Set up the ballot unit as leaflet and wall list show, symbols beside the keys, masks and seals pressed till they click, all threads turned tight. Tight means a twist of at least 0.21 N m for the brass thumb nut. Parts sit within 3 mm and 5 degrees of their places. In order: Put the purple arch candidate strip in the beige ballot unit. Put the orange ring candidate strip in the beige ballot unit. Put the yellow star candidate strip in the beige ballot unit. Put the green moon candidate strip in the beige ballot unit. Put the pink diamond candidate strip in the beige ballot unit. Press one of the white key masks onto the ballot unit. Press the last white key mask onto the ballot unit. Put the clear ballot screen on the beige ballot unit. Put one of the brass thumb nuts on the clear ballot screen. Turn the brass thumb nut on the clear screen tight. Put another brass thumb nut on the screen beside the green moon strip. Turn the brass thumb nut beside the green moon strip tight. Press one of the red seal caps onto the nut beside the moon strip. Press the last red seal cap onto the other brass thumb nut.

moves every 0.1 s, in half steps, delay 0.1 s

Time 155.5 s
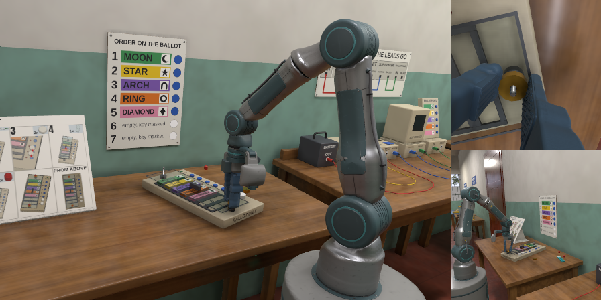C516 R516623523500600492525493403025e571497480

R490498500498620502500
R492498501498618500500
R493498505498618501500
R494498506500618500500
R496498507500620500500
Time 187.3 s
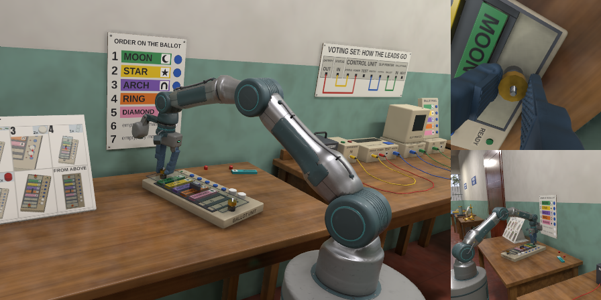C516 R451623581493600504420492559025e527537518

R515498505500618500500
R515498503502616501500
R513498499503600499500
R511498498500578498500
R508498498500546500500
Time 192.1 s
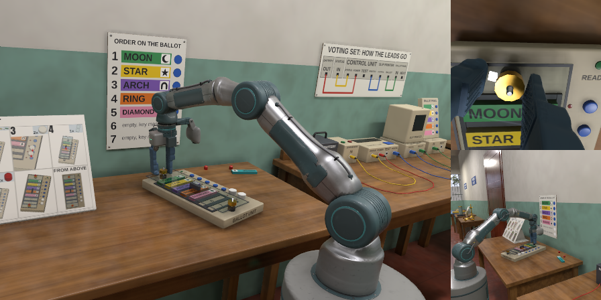C516 R457623581506600504581492558039e525539518

R501496498
hold
hold
hold
R505496496500516500500
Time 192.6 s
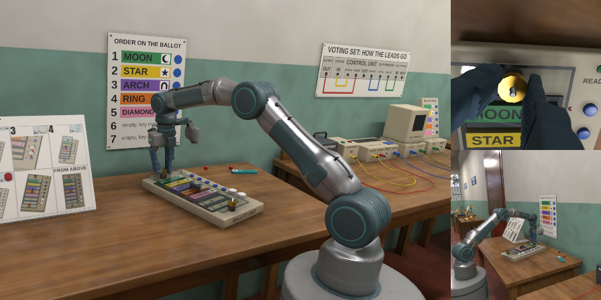C516 R457623581506600505580492559025e525539518

R505496494500542500500
R507496490500572500500
R505496487500598500500
R504496484500612500500
R501496484500618502500
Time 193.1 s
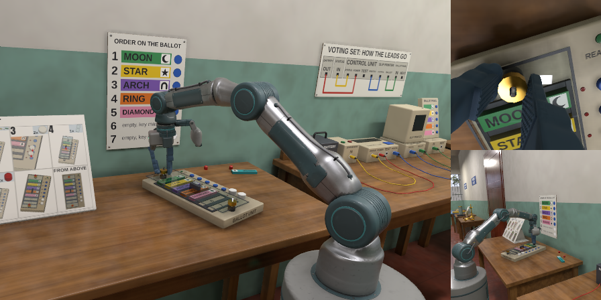C516 R457623579508600501599492508025e524541519

R498496486500618500500
R495496487500618500500
R492496488500618500500
R490496490498620501500
R490496494499620502500
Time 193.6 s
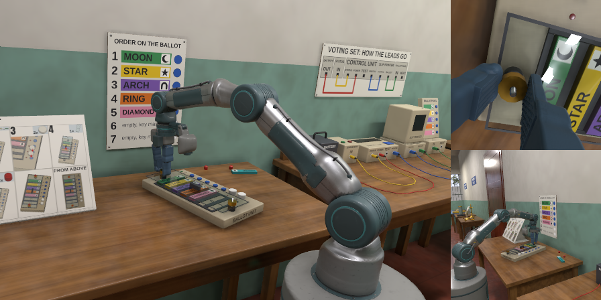C516 R456623577505600494565492425025e524541520

R489496496499618502500
R488496498499618502500
R488496503500618502500
R491496505500620502500
R492496507501618502500
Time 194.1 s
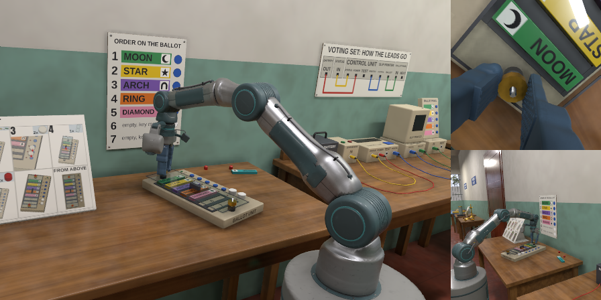C516 R453623576496600492458491410025e526540520

R493496509500618500500
R497496511500618500500
R498496513502620501500
R501496513502620501500
R503496513502618500500
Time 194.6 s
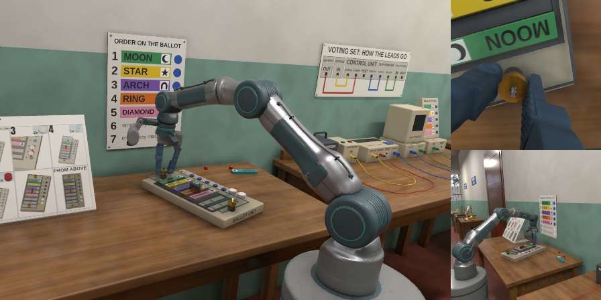C516 R451623579491600497402491480025e527538519

R508496512502618500500
R511496512502618500500
R513496509500620500500
R515496507500618500500
R516496503500618500500
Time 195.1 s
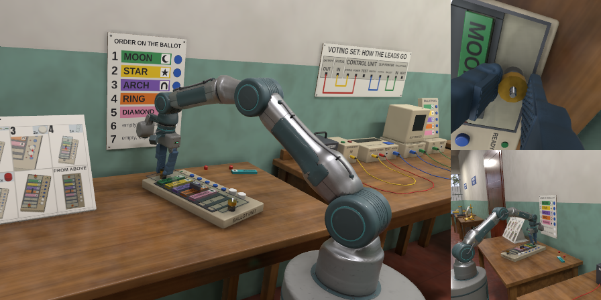C516 R452623582494600506442492581025e527537518

R515496502501608498500
R515496501501592498500
R510496499502562500500
R508496498502530500500
hold
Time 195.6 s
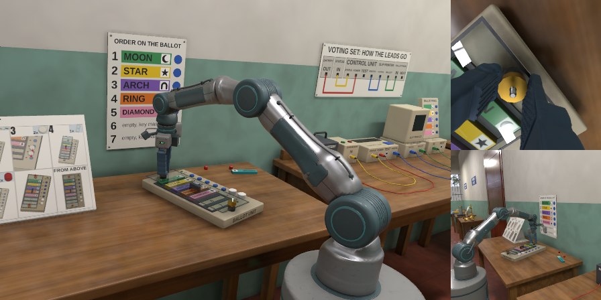C516 R454623582500600508512492599025e526537518

R504496499
hold
R504496499500500500514
hold
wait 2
R502498498502498500500
